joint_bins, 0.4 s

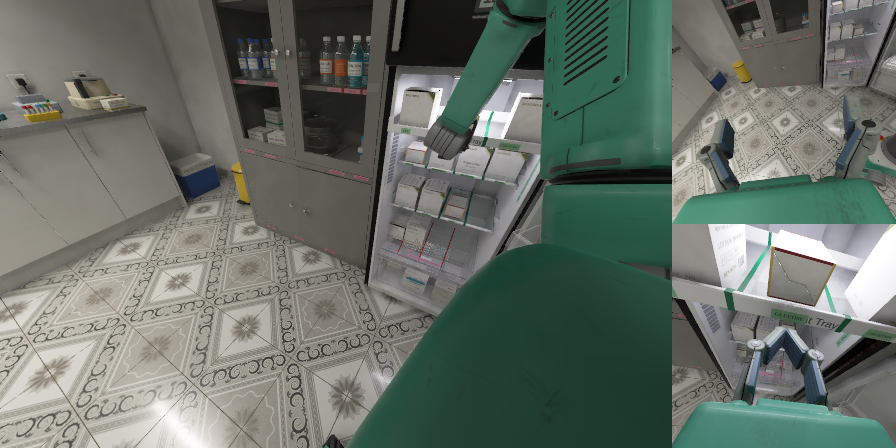R joints 159 25 -44 119 36 48 160, 337 -800 255, 23 -92 -31, -97 -24 0, 0. L joints 127 98 66 121 -38 -48 127, 424 366 297, 46 -83 -31, -88 -48 -2, 116. Torso joints 239. Base. Head -46 37. Camera 101 -62 477, 56 -57 -60, -72 -70 0

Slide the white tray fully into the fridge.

127 130 126 122 126 124 128 0 128 128 128 128 128 128 128 255 128 128 128 128 128 128
